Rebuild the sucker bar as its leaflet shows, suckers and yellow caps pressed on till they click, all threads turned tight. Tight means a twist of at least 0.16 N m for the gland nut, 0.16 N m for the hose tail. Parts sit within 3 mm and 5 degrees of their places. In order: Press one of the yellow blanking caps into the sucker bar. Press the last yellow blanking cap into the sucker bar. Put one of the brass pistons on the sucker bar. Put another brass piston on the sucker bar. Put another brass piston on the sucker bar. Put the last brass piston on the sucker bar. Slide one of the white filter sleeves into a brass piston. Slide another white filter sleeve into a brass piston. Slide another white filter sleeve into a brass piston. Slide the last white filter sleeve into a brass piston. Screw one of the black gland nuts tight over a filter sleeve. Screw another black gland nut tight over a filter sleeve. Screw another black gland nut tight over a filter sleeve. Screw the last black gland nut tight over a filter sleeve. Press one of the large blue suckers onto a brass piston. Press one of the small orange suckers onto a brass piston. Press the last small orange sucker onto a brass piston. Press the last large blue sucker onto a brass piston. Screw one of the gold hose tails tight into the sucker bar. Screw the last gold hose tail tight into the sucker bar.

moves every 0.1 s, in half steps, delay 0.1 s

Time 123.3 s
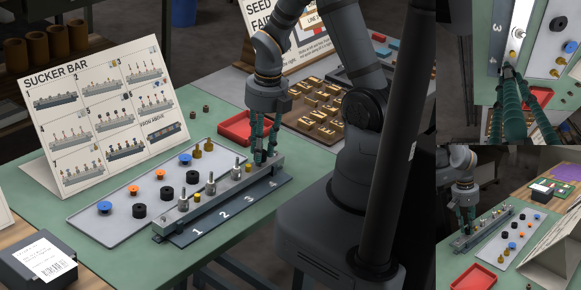C533 R538744628500600500402500478032e559621604

hold
hold
hold
R500500500500532500500
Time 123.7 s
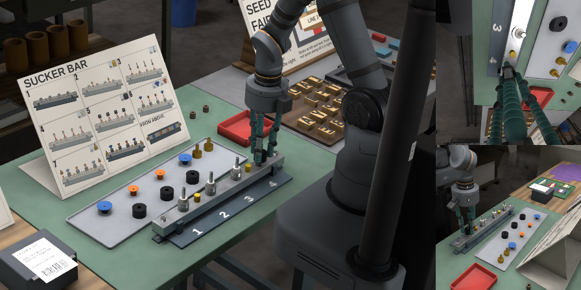C533 R538744628500600500402500478032e560621604

R500500500500568500500
R500500500500590500500e502502500
R500500500500602500500
R500500500500608500500
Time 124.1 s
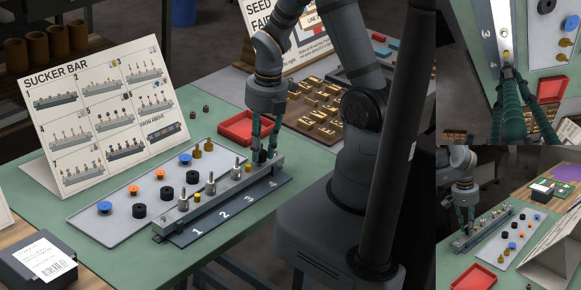C533 R538744628500600500402500520031e560621604

R500500500500612500500
R500500500500610500500
R500500500500608500500
R500500500500610500500
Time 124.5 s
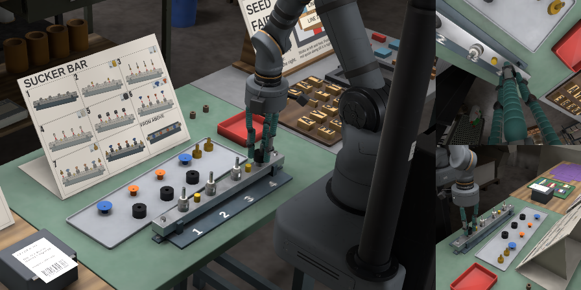C533 R538744628500600500448500585031e559620604

R500500500500610500500
R500500500500610500500
R502500500500606500500
R502500500500586500500
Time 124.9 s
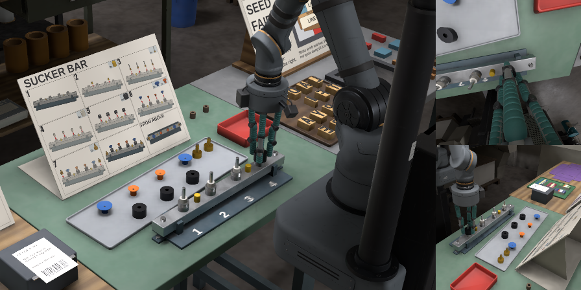C533 R538744628500600500526500597031e557620605

R500500500498566500500
R500500500498542500500
hold
hold
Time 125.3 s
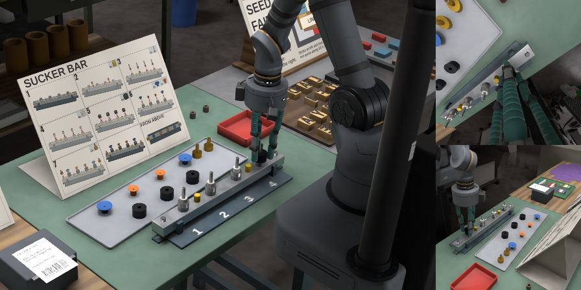C533 R538744628500600500565500576032e556619605

hold
R500500500500504500510
hold
hold
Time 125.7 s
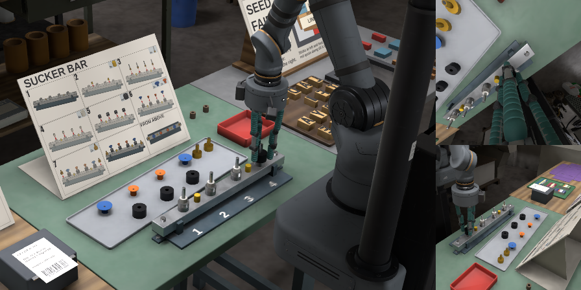C533 R538744628500600500567500574033e556620605

hold
hold
hold
R500482500
